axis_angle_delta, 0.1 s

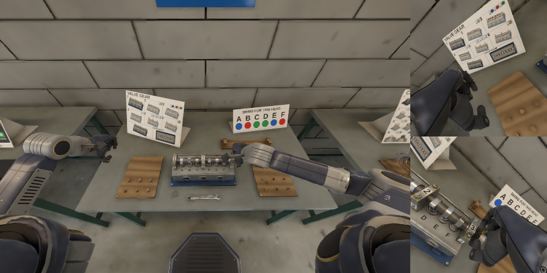R 459 -144 176, 0 0 -100, 99 11 0, 13, tips 17 28 107, 17 67 108, 7 43 74, -10 40 65, -21 39 60. L 447 403 242, 0 0 -100, -100 -1 0, 20, tips 17 -22 106, 17 -72 108, 6 -43 74, -10 -40 66, -22 -39 60. Base. Head 0 49. Camera 111 1 742, 66 0 -75, 0 -100 0

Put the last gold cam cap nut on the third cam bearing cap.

right position: -0.6 -2.7 0.8; rotation: -0.02 0.04 -1.00 1.5; gripper: 1.2; thumb: 0.0 0.0 0.0; index: 0.0 -0.1 0.0; middle: 0.0 0.0 0.0; ring: 0.0 0.0 0.1; little: 0.0 0.0 0.0
left position: 0.0 0.0 0.0; gripper: 2.1; thumb: 0.0 0.0 0.0; index: 0.0 -0.1 0.0; middle: 0.0 0.0 0.0; ring: 0.0 0.0 0.0; little: 0.0 0.0 0.0
base: 0.0 0.0 0.0
